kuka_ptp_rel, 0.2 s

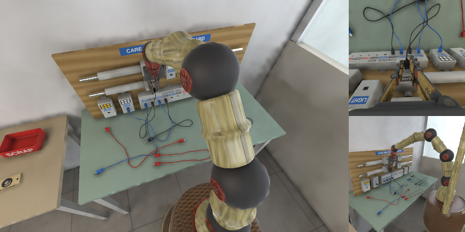R joints -5 15 21 81 -2 47 7, 715 59 1039, 27 0 -96, 1 100 0, 17. Torso joints 156. Base. Head -19 52. Camera 45 167 1643, 58 -20 -79, -32 -95 0

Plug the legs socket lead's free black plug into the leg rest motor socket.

PTP_REL {A1 0.13, A2 2.15, A3 -0.73, A4 -2.38, A5 0.08, A6 0.98, A7 -0.20}
GRIP(0.1)
